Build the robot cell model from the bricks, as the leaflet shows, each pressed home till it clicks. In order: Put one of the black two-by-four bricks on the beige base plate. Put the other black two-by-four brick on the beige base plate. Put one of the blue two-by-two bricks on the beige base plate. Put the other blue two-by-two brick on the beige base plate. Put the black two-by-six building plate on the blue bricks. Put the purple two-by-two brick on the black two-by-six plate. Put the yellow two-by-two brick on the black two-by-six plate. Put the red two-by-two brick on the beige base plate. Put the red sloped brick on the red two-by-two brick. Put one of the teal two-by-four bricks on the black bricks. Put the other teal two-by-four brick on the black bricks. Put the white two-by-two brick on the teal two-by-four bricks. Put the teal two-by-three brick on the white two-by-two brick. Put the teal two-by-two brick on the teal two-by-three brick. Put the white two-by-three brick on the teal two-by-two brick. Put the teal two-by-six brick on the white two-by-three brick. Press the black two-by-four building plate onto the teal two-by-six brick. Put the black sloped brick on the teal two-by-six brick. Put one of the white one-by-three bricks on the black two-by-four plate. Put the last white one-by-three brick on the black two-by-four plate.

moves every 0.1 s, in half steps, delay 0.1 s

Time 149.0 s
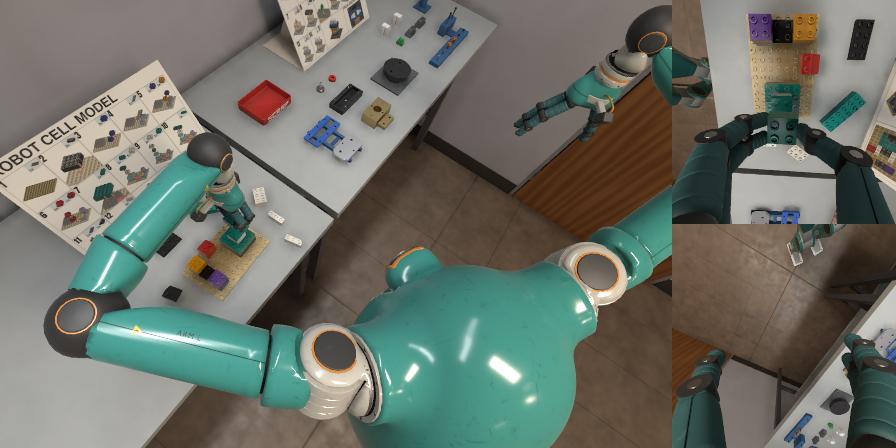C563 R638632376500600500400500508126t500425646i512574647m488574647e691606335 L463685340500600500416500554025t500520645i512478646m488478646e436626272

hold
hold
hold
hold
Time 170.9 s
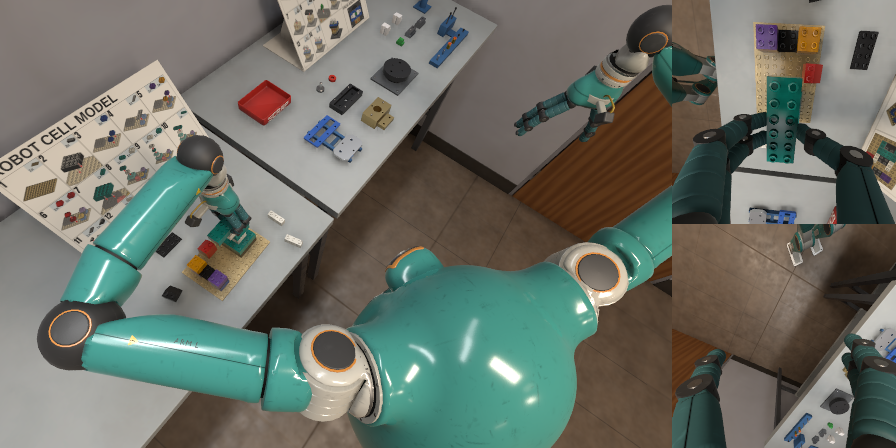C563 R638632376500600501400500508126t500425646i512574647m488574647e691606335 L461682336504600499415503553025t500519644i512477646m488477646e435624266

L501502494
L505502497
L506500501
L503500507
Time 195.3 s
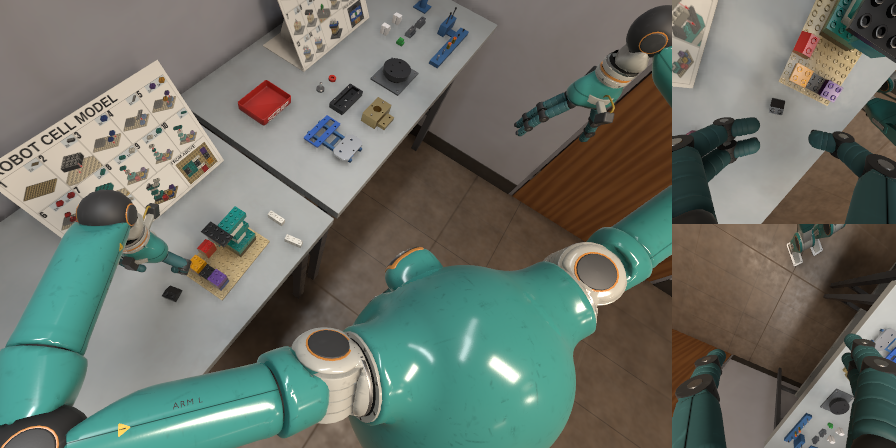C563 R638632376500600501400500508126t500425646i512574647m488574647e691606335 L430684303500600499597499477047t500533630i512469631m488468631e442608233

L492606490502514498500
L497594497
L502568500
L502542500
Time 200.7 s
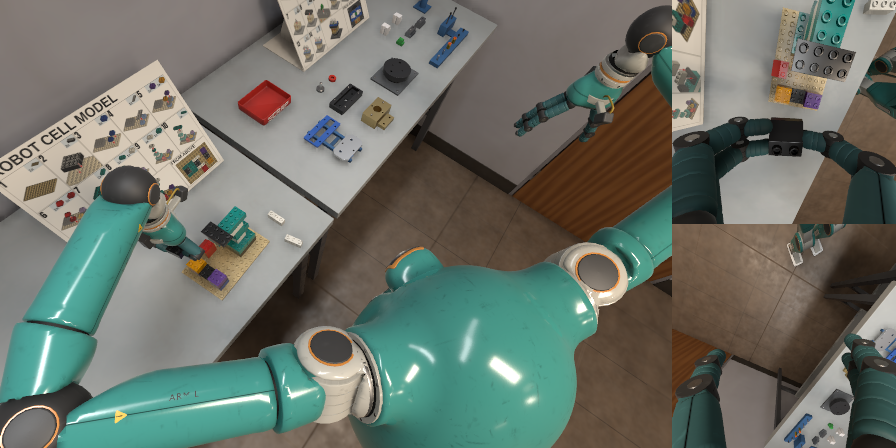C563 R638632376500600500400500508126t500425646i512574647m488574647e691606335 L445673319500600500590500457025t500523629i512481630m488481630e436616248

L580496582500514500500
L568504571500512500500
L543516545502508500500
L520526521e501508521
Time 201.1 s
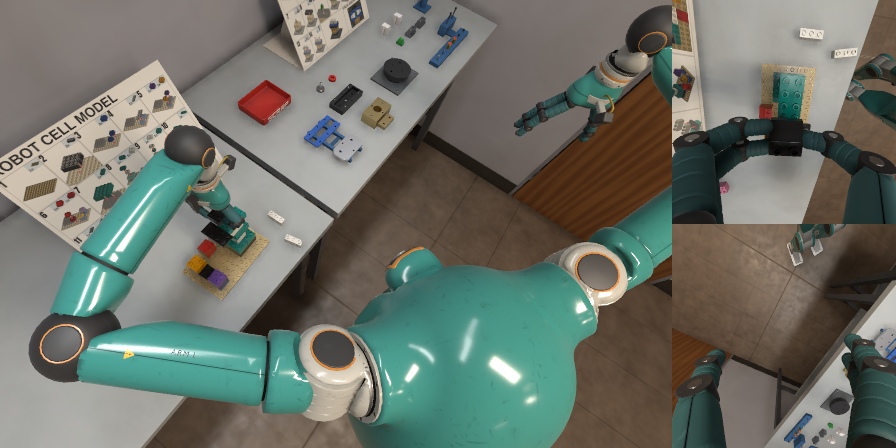C563 R638632376500600501400500508126t500425646i512574647m488574647e691606335 L460673336500600500586500448025t500523629i512481630m488481630e435625267

L507520506
hold
hold
hold
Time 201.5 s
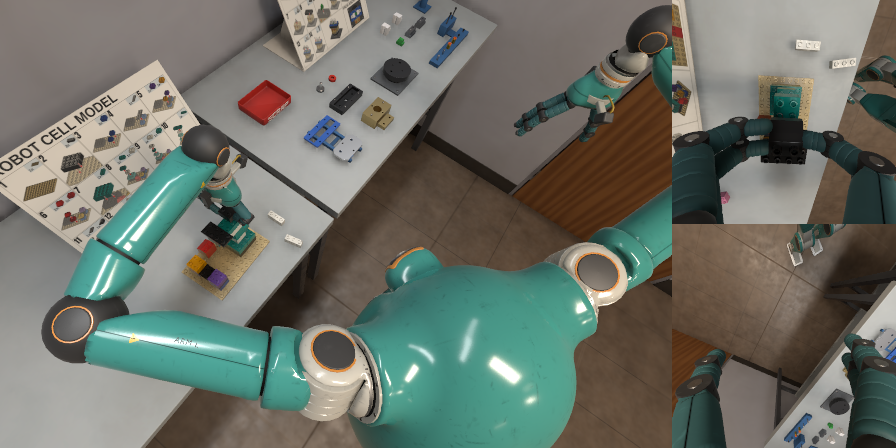C563 R638632376500600501400500508126t500425646i512574647m488574647e691606335 L462677337500600501585501448025t500523629i512481630m488481630e435625268

hold
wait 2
L506510510498500498500
L512520519499498496500
L512522517
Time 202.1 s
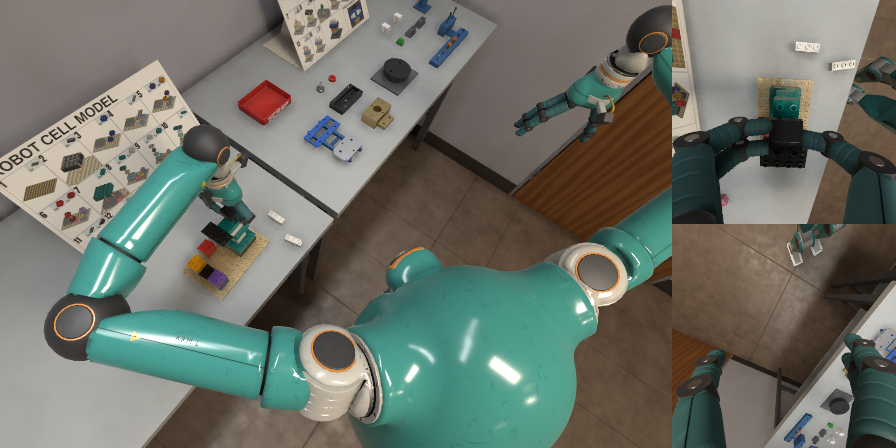C563 R638632376500600501400500508126t500425646i512574647m488574647e691606335 L463679339501600500586499448025t500523629i512481630m488481630e435627270

L506520510
L502514502
L500508500
L500504500
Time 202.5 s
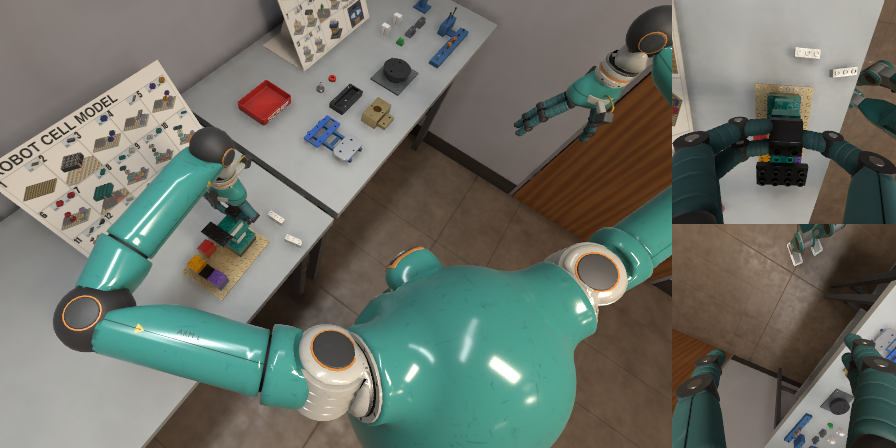C563 R638632376500600501400500508126t500425646i512574647m488574647e691606335 L464682340501600500586499448025t500523629i512481630m488481630e435628272

L502504500
hold
L503502503
L502502502
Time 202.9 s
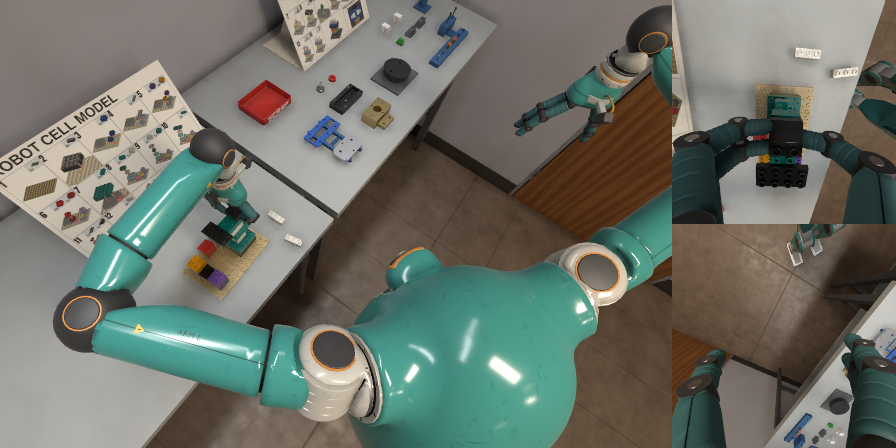C563 R638632376500600501400500508126t500425646i512574647m488574647e691606335 L464682341501600501586499448025t500523629i512481630m488481630e436628272

L498502502
L496502499
L497502497
L499502496
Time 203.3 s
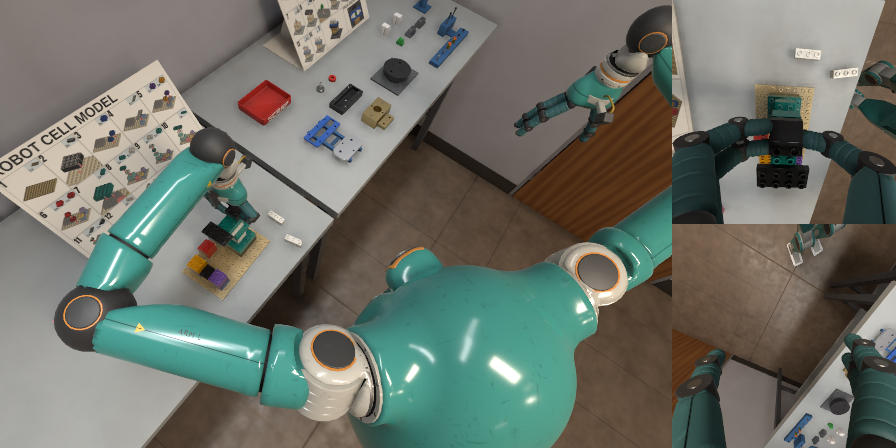C563 R638632376500600501400500508126t500425646i512574647m488574647e691606335 L464682341501600501586499448025t500523629i512481630m488481630e436628272

L503502497
L501506496
L498508498
L498514498
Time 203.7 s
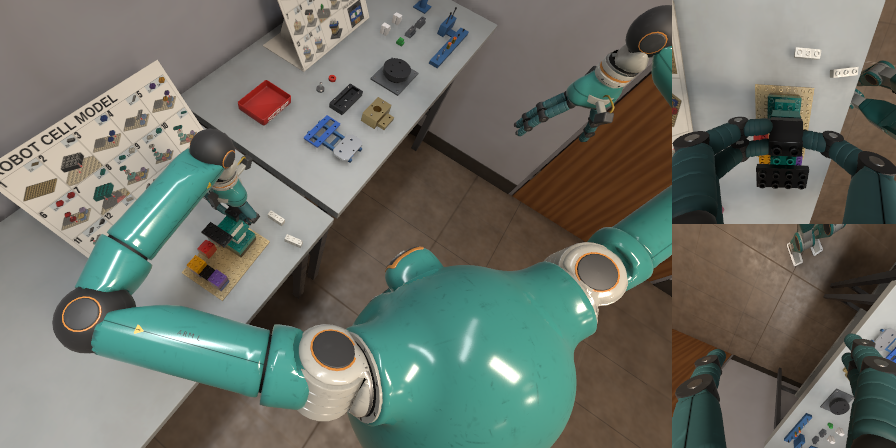C563 R638632376500600501400500508126t500425646i512574647m488574647e691606335 L464682340501600501586499448025t500523629i512481630m488481630e435628271

L499520496
hold
hold
hold
L498506498t500490496i500509497m500508497
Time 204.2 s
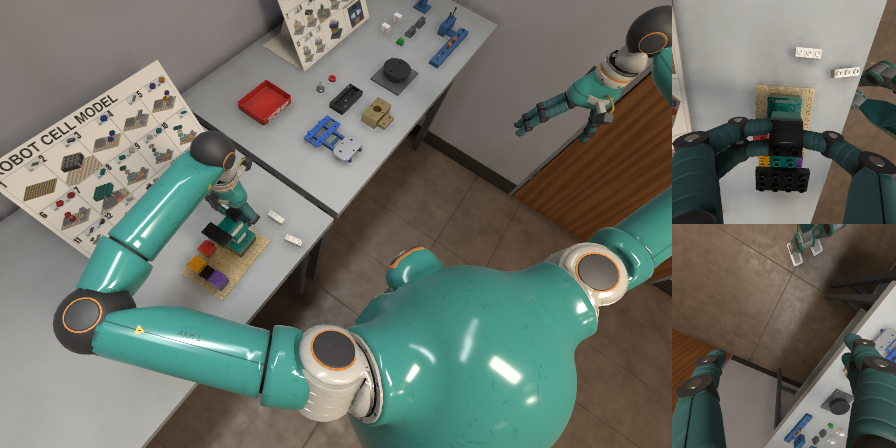C563 R638633376500600500400500508126t500425646i512574647m488574647e691606335 L464683340501600501586499448025t500523629i512481630m488481630e435629271

L500500500t500501500i500501500m500501500
L500498500t500502500i500499500m500499500
L500498498t500502500i500497500m500497500
L500486498t500503500i500496500m500496500
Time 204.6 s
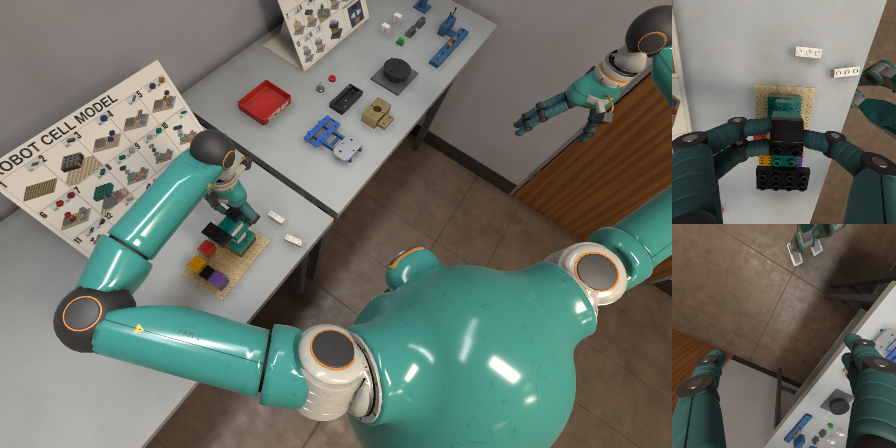C563 R638632376500600501400500508126t500425646i512574647m488574647e691606335 L464683340501600500586499448030t500526629i512479630m488479630e435629271

L500470500t500507501i500491500m500491500
L500450502t500510503i500488502m500489502
L500442500t500506502
L500448500
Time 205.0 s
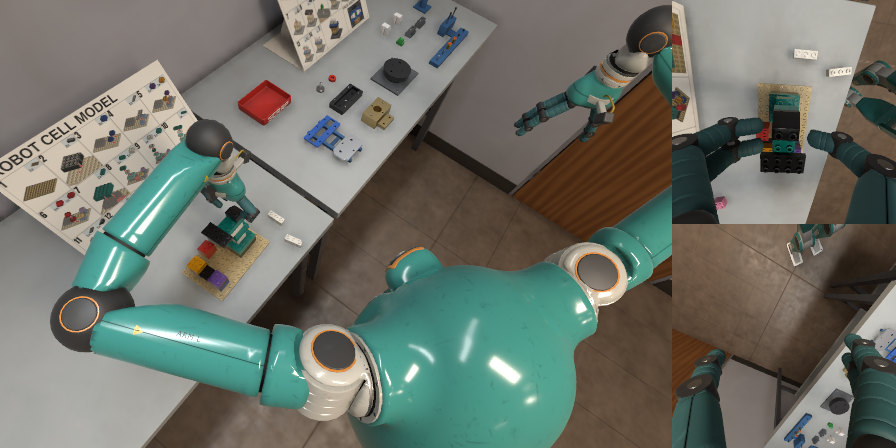C563 R638632376500600501400500508126t500425646i512574647m488574647e691606335 L464673340502600501586499448048t500534631i512469632m488469631e436625272

L500462500
L500480500
L500494500
hold
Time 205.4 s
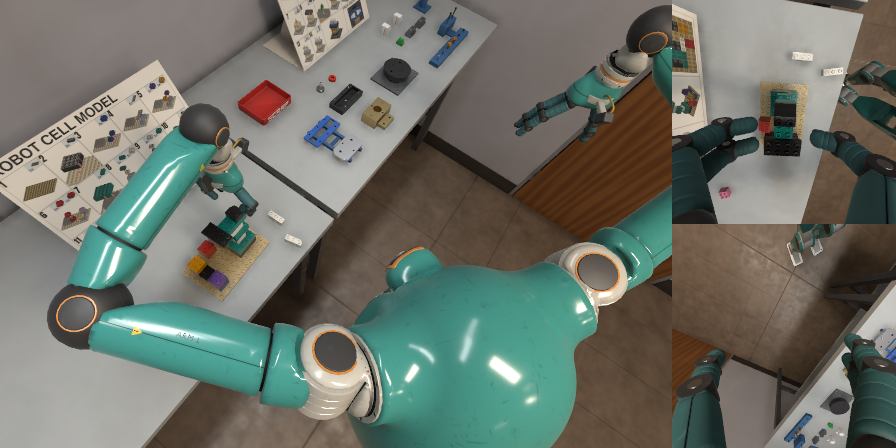C563 R638632376500600501400500508126t500425646i512574647m488574647e691606335 L464668340502600500586499448050t500535631i512467632m488467632e436624272

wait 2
Lt500505505i500495505m500494505
Lt500517513i500483513m500482513
Lt500531514i500474514m500473514
Lt500529510i500470510m500470510
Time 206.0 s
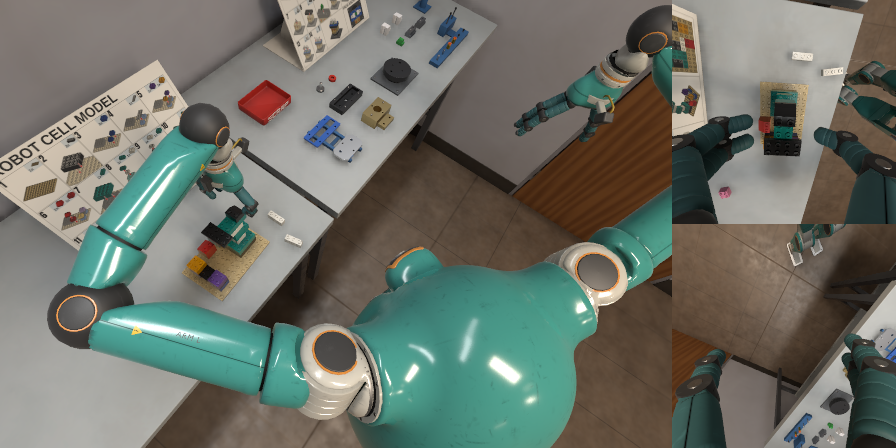C563 R638632376500600501400500508126t500425646i512574647m488574647e691606335 L464668340502600500586499448083t500551643i512451644m488450644e436624272

Lt500524502
Lt500513499i500488500m500488501
Li500493499m500493499
hold
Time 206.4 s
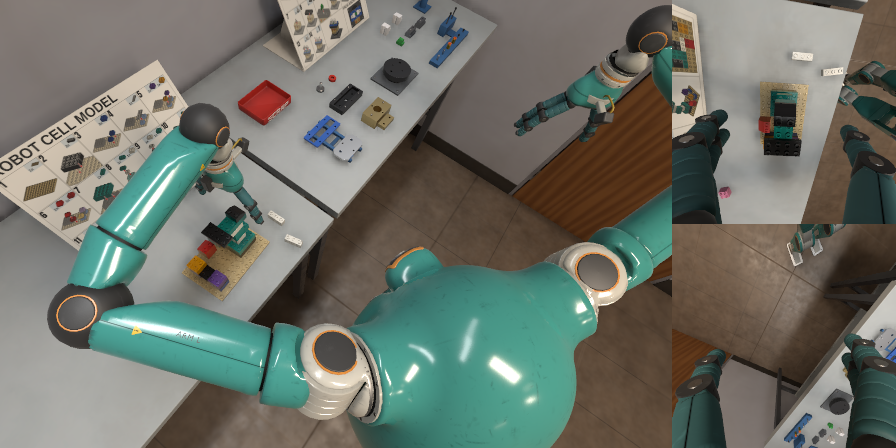C563 R638632376500600501400500508126t500425646i512574647m488574647e691606335 L464668340502600500586499448126t500575646i512429647m488428647e436624272

L500496500t500495500i500503499m500503499
L500478500t500487500i500512500m500512500
L504462501502506500500i500512500m500512500
L523480499502524500500t500490500i500511500m500511500
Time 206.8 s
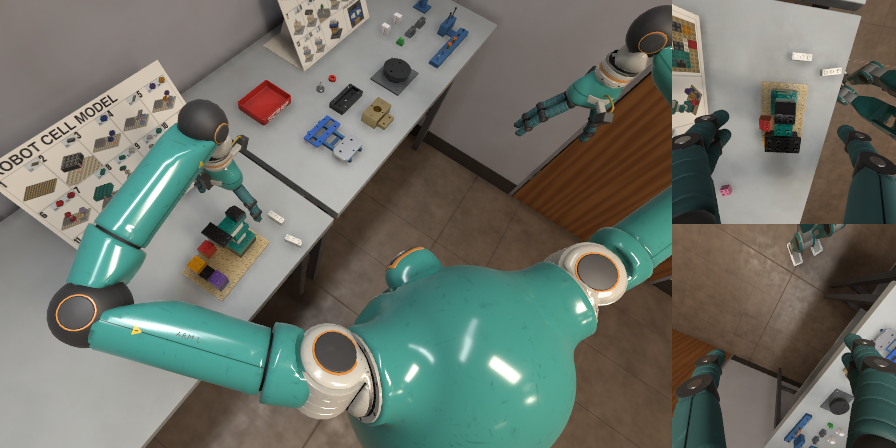C563 R638632376500600501400500508126t500425646i512574647m488574647e691606335 L464663340501600501585499447110t500564646i512437647m488437647e436622273

L542512497500544500500t500493500i500511500m500511500
L551542499500556500500t500494500i500511500m500511500
L554562498500560500500t500495500i500511500m500511500
L556570496500560502500t500494500i500511500m500511500e503528523
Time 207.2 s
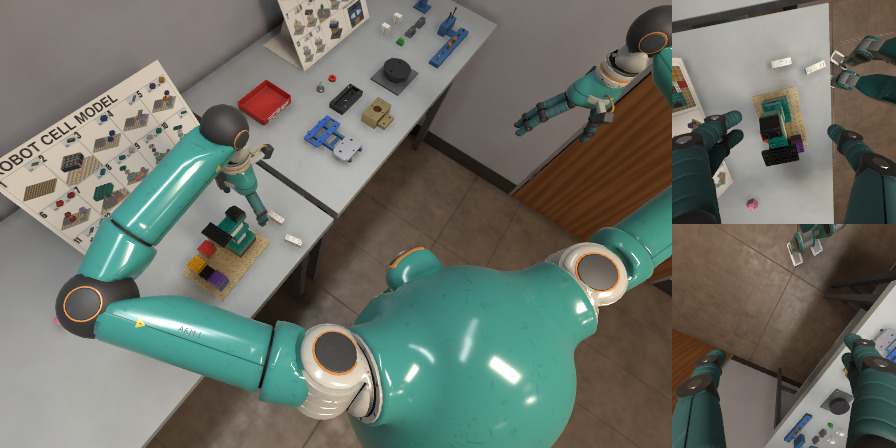C563 R638632376500600500400500508126t500425646i512574647m488574647e691606335 L475671340501600501558500418090t500556646i512449647m488449647e437627277

L556568498502560502500t500493500i500511500m500511500
L558568499502562500500t500492500i500511500m500512500
L556570498500560500500t500491500i500512500m500512500
L556572496500560500500t500491500i500512500m500511500
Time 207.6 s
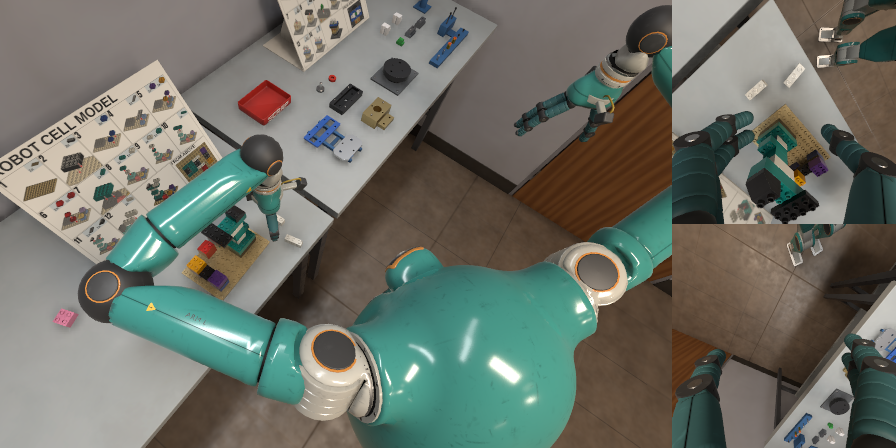C563 R638632376500600501400500508126t500425646i512574647m488574647e691606335 L487687340500600500515500401068t500548646i512462647m488463647e439634284

L556568496500560500500t500491500i500505500m500505500
L552562497500556500500t500491500i500505500m500504500
L546554498500548500500t500489500
L535540500502536500500t500497499i500505499m500505499
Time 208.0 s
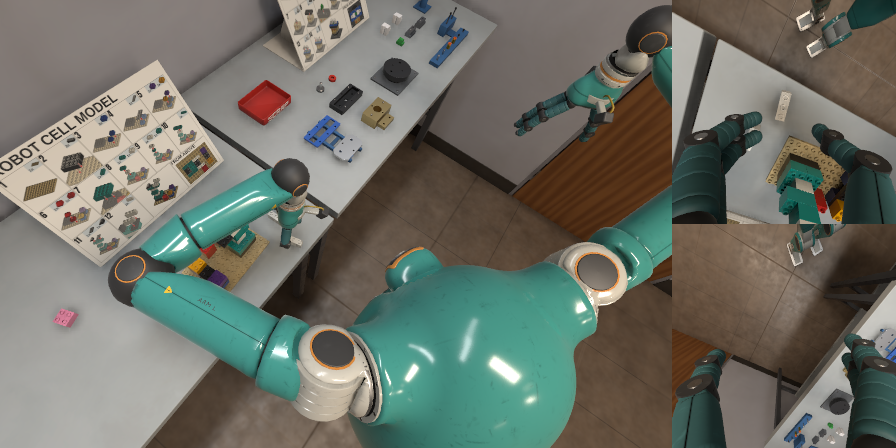C563 R638632376500600501400500508126t500425646i512574647m488574647e691606335 L499700339500600500473500404051t500537646i512469647m488469647e442644291

L521526499502524500500t500486497i500512497m500513497
L508512500t500497499i500502499m500502499
Lt500488498i500506499m500506499
L500500500500500500500t500502501i500494501m500494501
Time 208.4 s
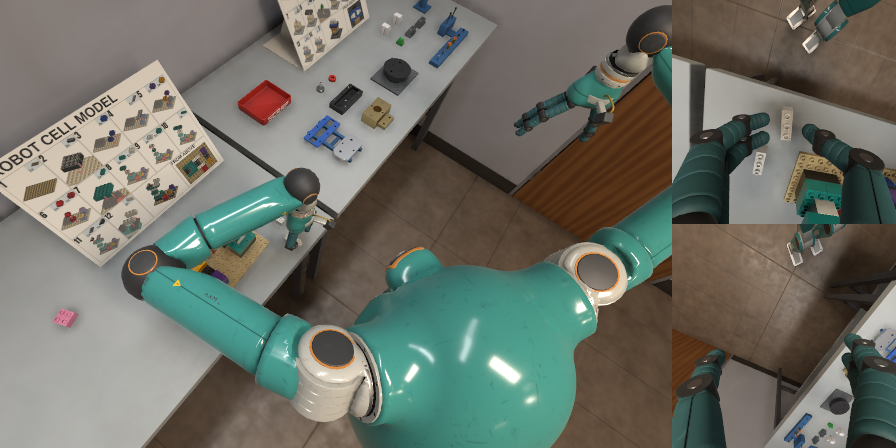C563 R638632376500600501400500508126t500425646i512574647m488574647e691606335 L502704339500600501463501407035t500528644i512476645m488475645e443646293

Lm500495501
Li500494501
hold
hold
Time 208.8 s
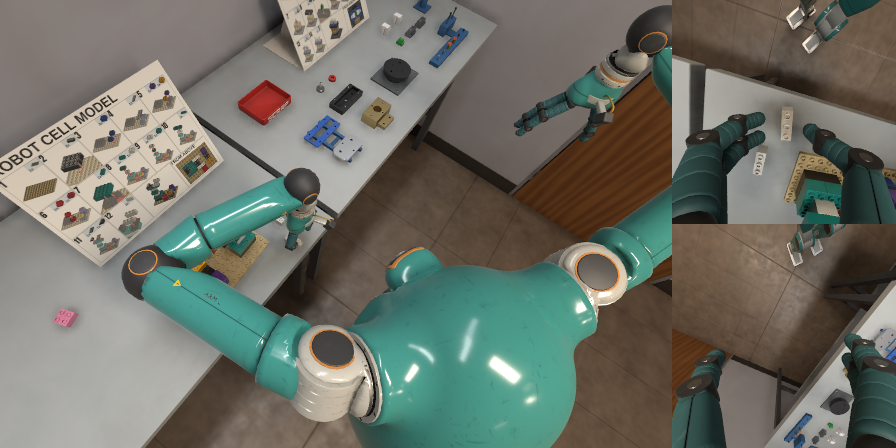C563 R638632376500600501400500508126t500425646i512574647m488574647e691606335 L502704339500600501463501407042t500530645i512471646m488471646e443646293

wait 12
L494510499t500496500i500504500m500504500
L488520499498498500500
L490530500t500496500i500504500m500504500
L496536499t500496500i500504500m500504500
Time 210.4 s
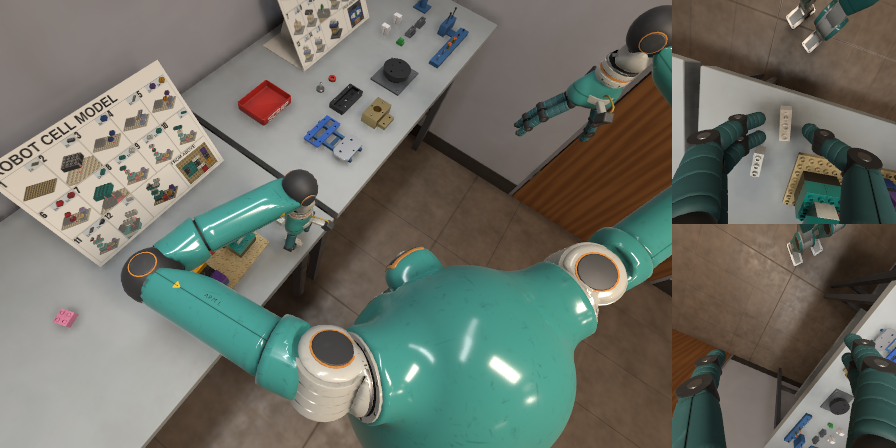C563 R638632376500600501400500508126t500425646i512574647m488574647e691606335 L500707339500600500463500407036t500527645i512474646m488474646e443648292

L498532500t500496500i500504500m500504500
L498520500t500496500i500504500m500504500
L500510500t500496500i500504500m500504500
Lt500496500i500504500m500504500
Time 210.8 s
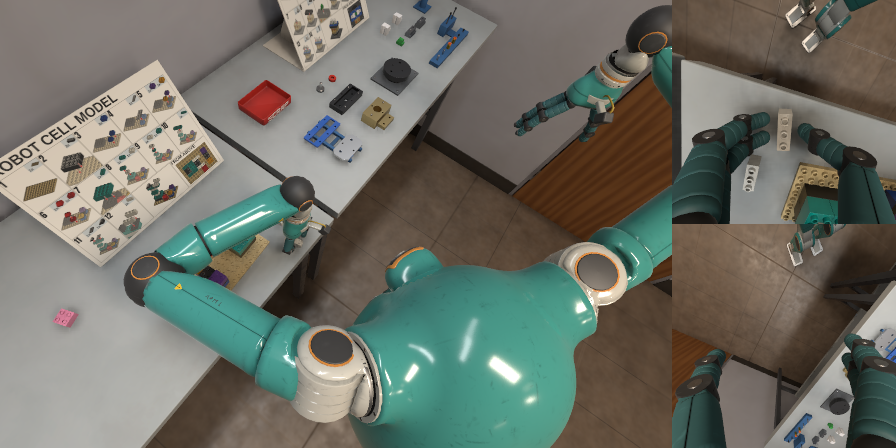C563 R638632376500600501400500508126t500425646i512574647m488574647e691606335 L500713339500600500463500407028t500523645i512478646m488478646e443650291

Lt500496500i500504500m500504500
Lt500496500i500504500m500504500
Lt500496500i500504500m500504500
Lt500496500i500504500m500504500
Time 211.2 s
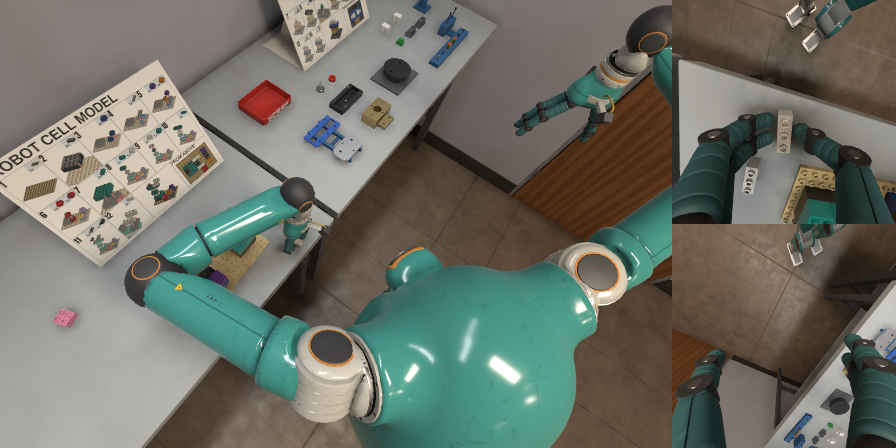C563 R638632376500600501400500508126t500425646i512574647m488574647e691606335 L500713339500600500463500407018t500518645i512482646m488482646e443650291

Lt500496500i500504500m500504500
Lt500496500i500504500m500504500
Lt500499500i500500501m500499500
Lt500488495i500509497m500509497
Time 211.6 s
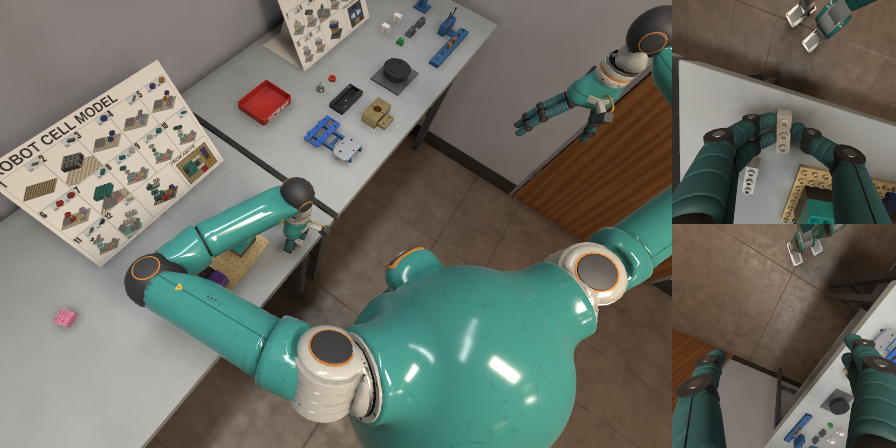C563 R638632376500600501400500508126t500425646i512574647m488574647e691606335 L500713339500600500463500407013t500515646i512485647m488485647e443650291

L500496500t500477488i500518492m500518492
L500478500t500470481i500525487m500525488
L496454499500498500500t500471482
L483428492500484500500t500471483i500525488m500525488
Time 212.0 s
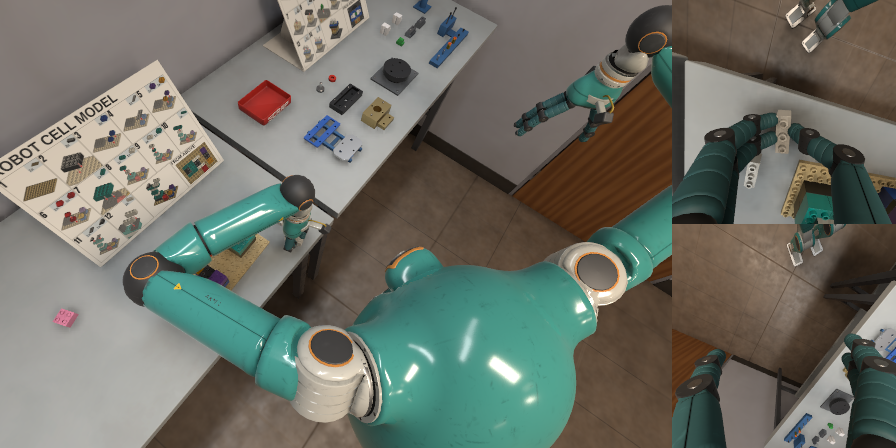C563 R638632376500600501400500508126t500425646i512574647m488574647e691606335 L499708339500600500464500407009t500512644i512486646m488486646e443648291

L467410484500468502500i500525487
L452412477500452500500m500526487
L440420474500442500500e475436439
L436424473498440500500
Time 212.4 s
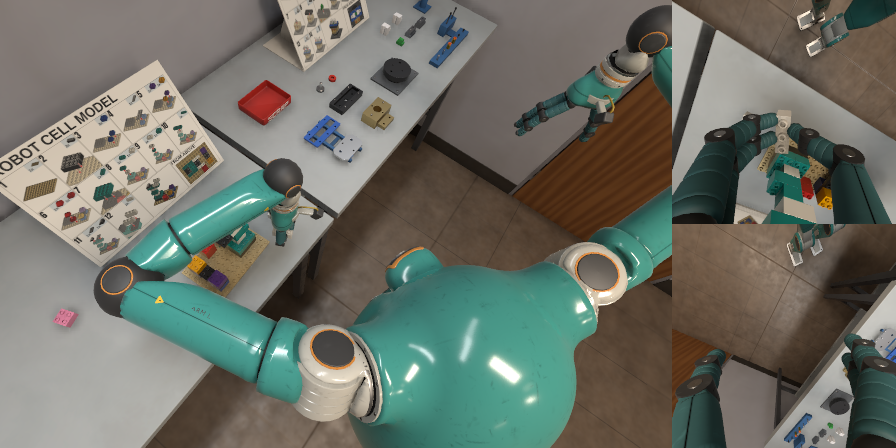C563 R638632376500600500400500508126t500425646i512574647m488574647e691606335 L489689334500600501497501400009t500512644i512486646m488486646e438635281

L438422474498440500500
L439422472500440500500
L438422474500440500500
L436422473500438500500
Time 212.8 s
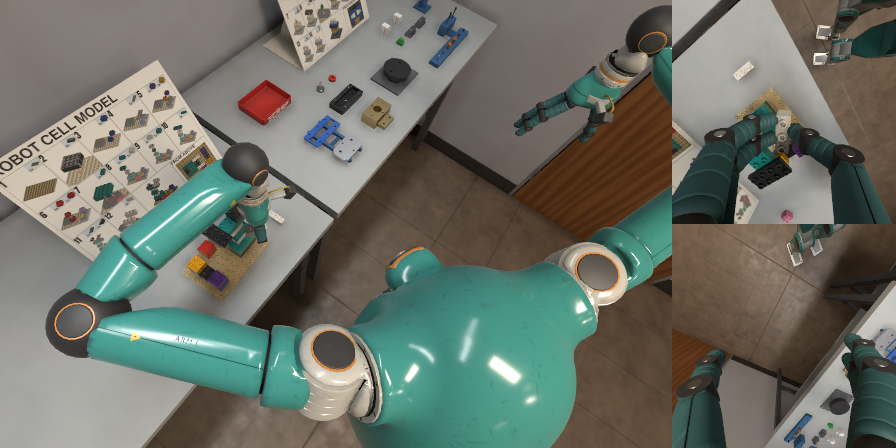C563 R638632376500600500400500508126t500425646i512574647m488574647e691606335 L476671328500600501542500409009t500512644i512486646m488486646e435623266

L438426474500438502500
L437434471498438502500
L440454474498444500500
L457508482500460500500
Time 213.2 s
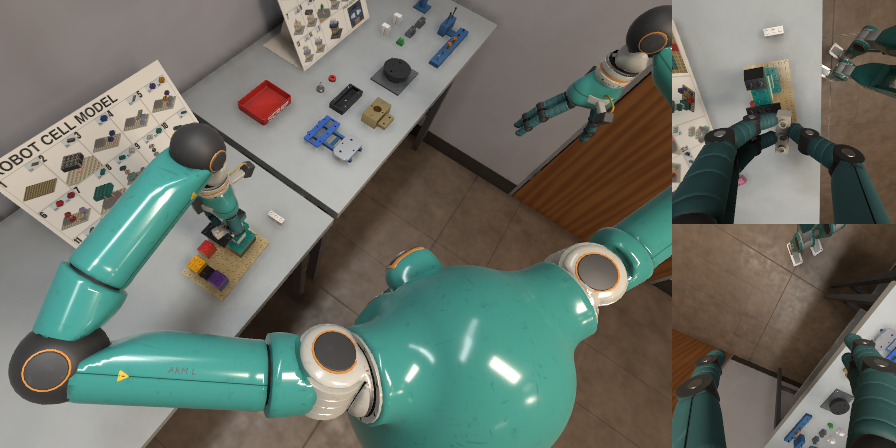C563 R638632376500600501400500508126t500425646i512574647m488574647e691606335 L462657322500600500578500438009t500512644i512486646m488486646e436615254

L476562490500476500500
L489570495500490500500
L496548499
L500524500
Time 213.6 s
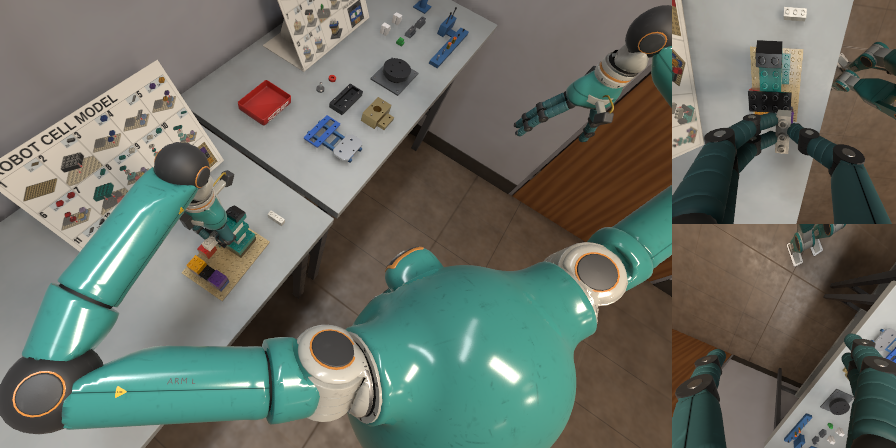C563 R638632376500600501400500508126t500425646i512574647m488574647e691606335 L459669320500600500585500447009t500512644i512486646m488486646e436616250

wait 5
Lt500473484i500526487
hold
hold
L509510506503498507500
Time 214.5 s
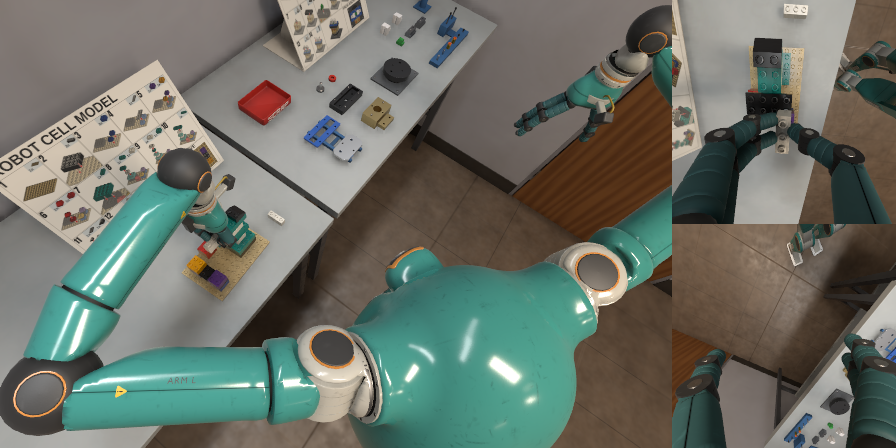C563 R638632376500600501400500508126t500425646i512574647m488574647e691606335 L459670320500600500584500446009t500512644i512486646m488486646e436616250

L518518512505498513500
L516522512506498512500
L508520508505498507500
L502516502501500504500
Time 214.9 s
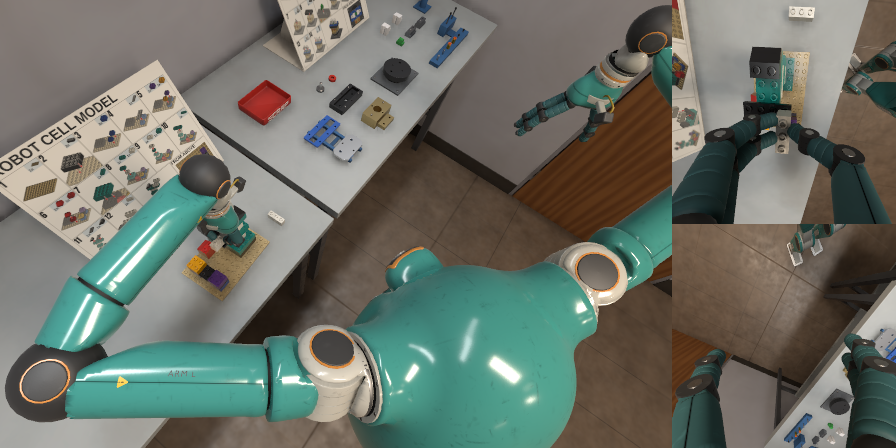C563 R638632376500600500400500508126t500425646i512574647m488574647e691606335 L461674323492600504585509448009t500512644i512486646m488486646e435619253

L500510500
hold
hold
L502504498
hold
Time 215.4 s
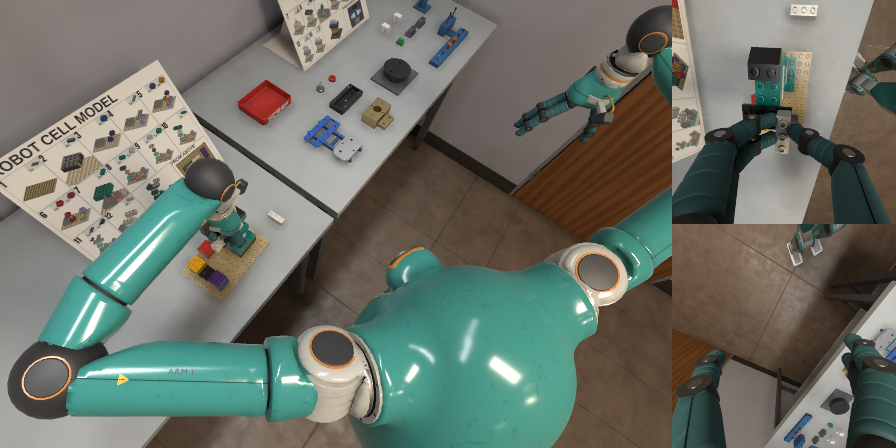C563 R638632376500600501400500508126t500425646i512574647m488574647e691606335 L461675323491599504585510448009t500512644i512486646m488486646e435619253

L500504502
L497502503
hold
L500502500e502492500
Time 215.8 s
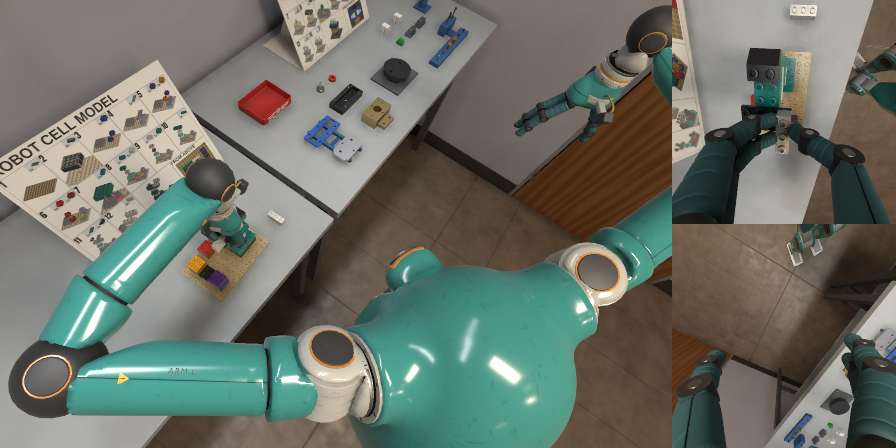C563 R638632376500600501400500508126t500425646i512574647m488574647e691606335 L461675323491600503585510448009t500512644i512486646m488486646e435619254

L502504500
L500504500
hold
hold
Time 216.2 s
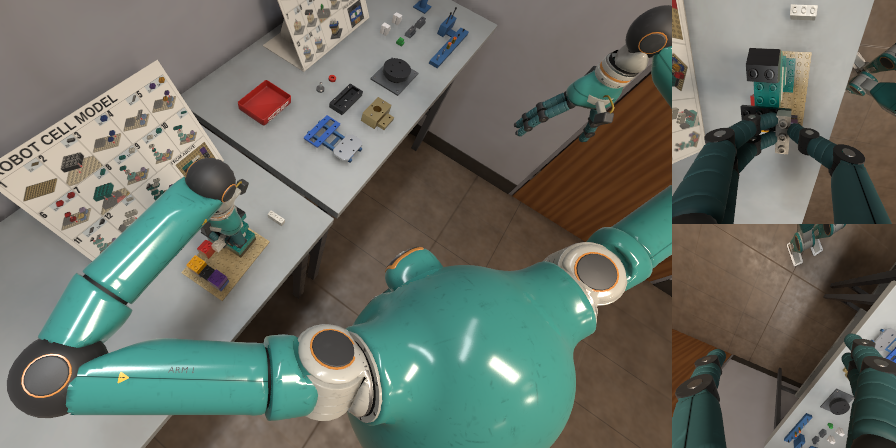C563 R638632376500600501400500508126t500425646i512574647m488574647e691606335 L462676323491600504585510448009t500512644i512486646m488486646e435618254

L500506500
L502508500
L502508502
L502506502t500473485i500526486m500526486
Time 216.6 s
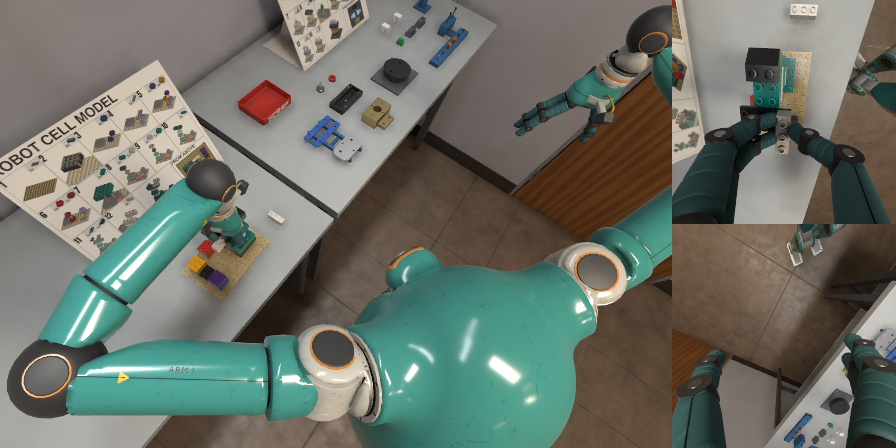C563 R638632376500600501400500508126t500425646i512574647m488574647e691606335 L462676323491600504585510448009t500512644i512486646m488486646e435618254

L502508502
L502510502
hold
hold
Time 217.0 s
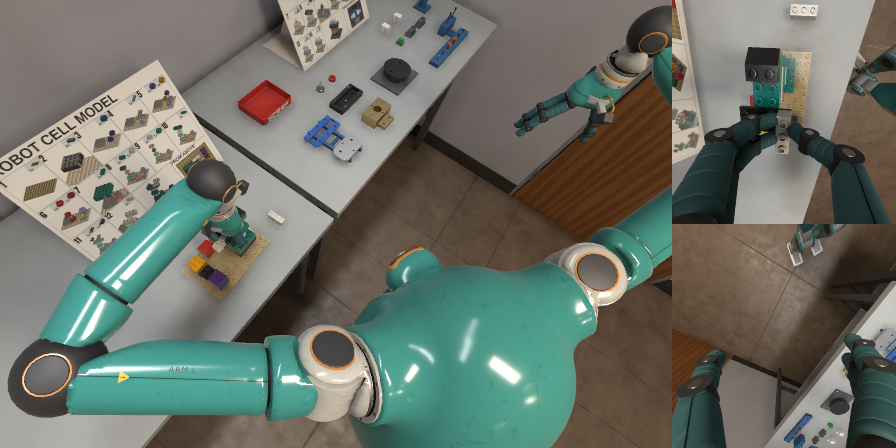C563 R638632376500600501400500508126t500425646i512574647m488574647e691606335 L462676323491599504585510448009t500512644i512486646m488486646e435619254

L500504500t500486494i500514495m500514495
L500500500500498500500t500499500i500501500m500501500
L500500500t500501500i500499500m500499500
L500496500t500502500i500497500m500497500
L500480500t500503499i500497499m500497499
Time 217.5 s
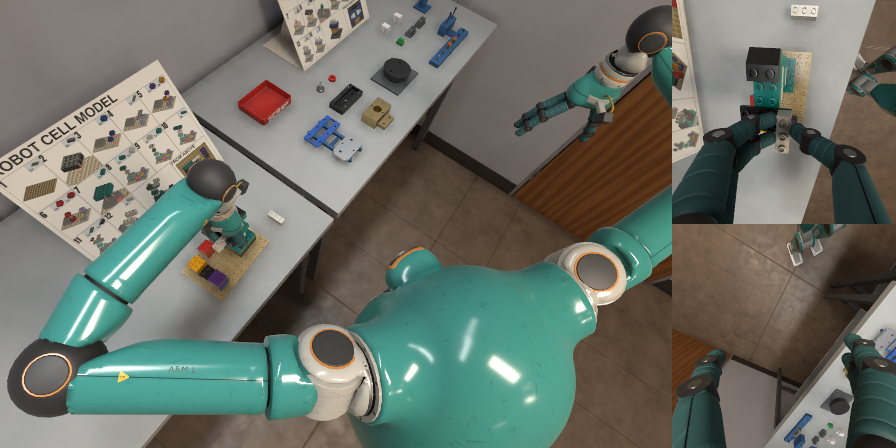C563 R638632376500600501400500508126t500425646i512574647m488574647e691606335 L462676323491599504585510448014t500515645i512484646m488484647e435618254

L502460502500498500500t500508500i500492500m500492500
L511450515502482498500t500515500i500487500m500487500
L520452529503464497500t500513501
L526470539501450496500
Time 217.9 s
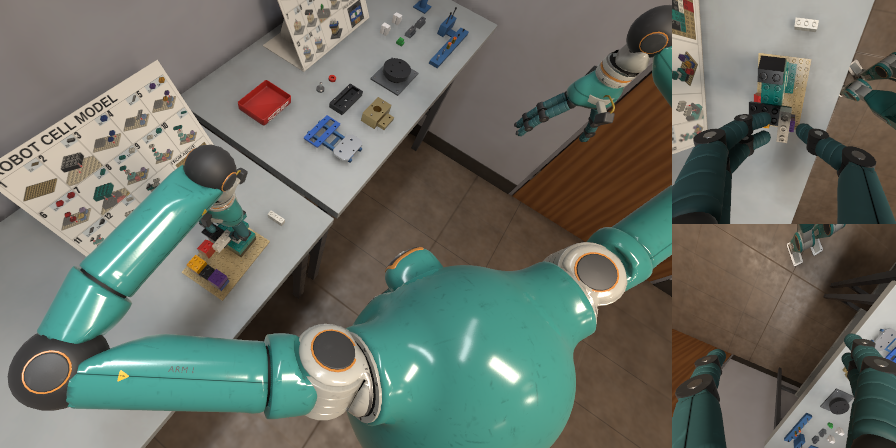C563 R638632376500600501400500508126t500425646i512574647m488574647e691606335 L464666326491600504592509461036t500527645i512473646m488473646e436618258

L531492542501444494500
L533500544503442495500
L531500544503442497500
L533500544501440496500
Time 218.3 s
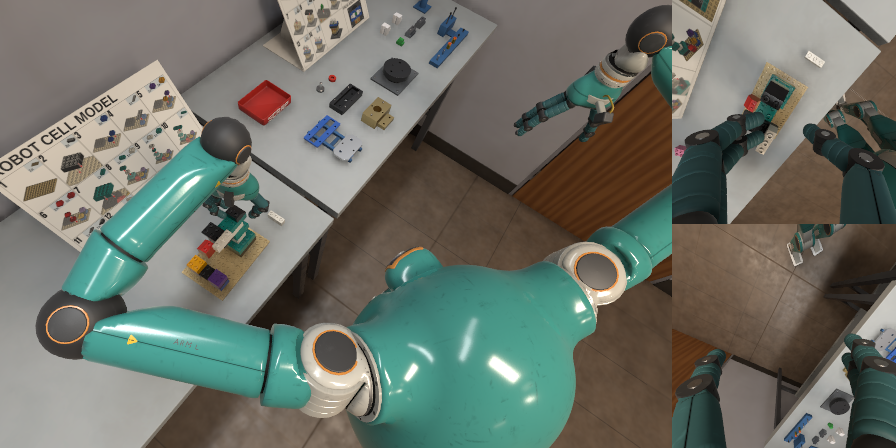C563 R638632376500600501400500508126t500425646i512574647m488574647e691606335 L471665336494600502600506504042t500530645i512471646m488470646e437621273

L531502544501442496500t500501500
L531502544503442497500e515502551
L531504542503442497500e518500547
L533510544501442494500e518506547
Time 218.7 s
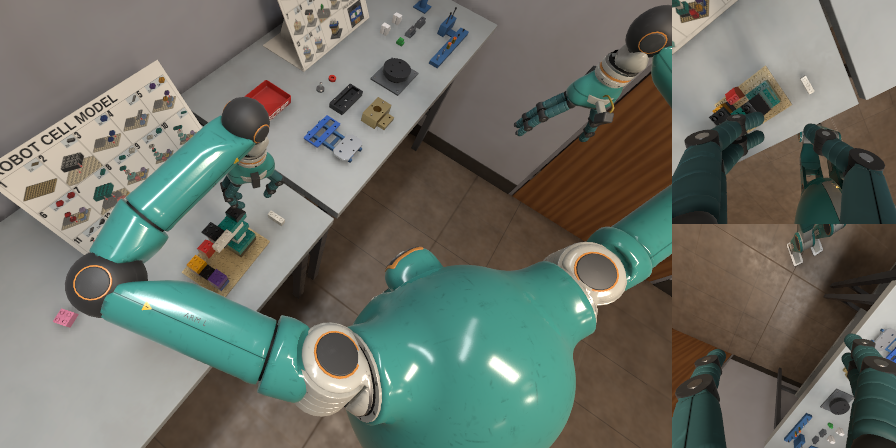C563 R638632376500600501400500508126t500425646i512574647m488574647e691606335 L478665346496600501589503546043t500531645i512470646m488470646e440622285

L533520544501442494500
L531546542501442496500
L528566539500446498500
L518596527498462498500
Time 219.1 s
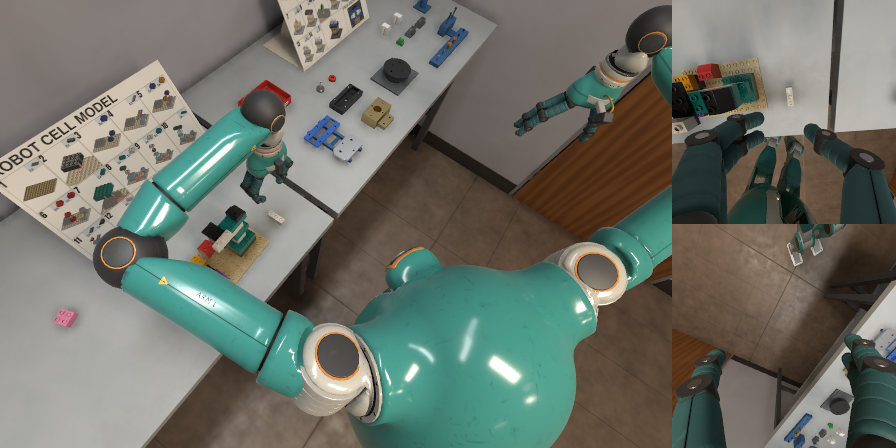C563 R638632376500600501400500508126t500425646i512574647m488574647e691606335 L485675355499600500561501579043t500531645i512470646m488470646e444627295

L509612514500482498500
L503610505502492498500
L502594502502498500500
L500568500
